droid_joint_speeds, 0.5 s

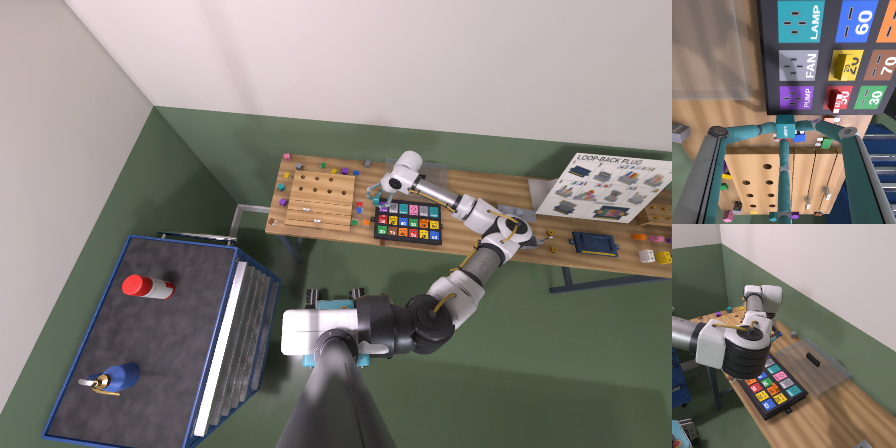R joints 72 55 -84 111 83 -71 -88, 548 -189 64, 3 26 -96, -79 59 14, 26, tips 0 -19 199, 20 13 200, -14 8 199. Torso joints 439. Base. Camera 38 -9 1082, 36 0 -93, -1 -100 0

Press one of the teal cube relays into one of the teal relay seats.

[-0.01, 0.37, 0.11, 0.03, 0.33, 0.10, -0.41, 0.86, 0.000, -0.002, 0.002, 0.002, 0.002, 0.000, -0.004, 0.002, 0.001, 0.001, 0.000, 0.000, 0.000]
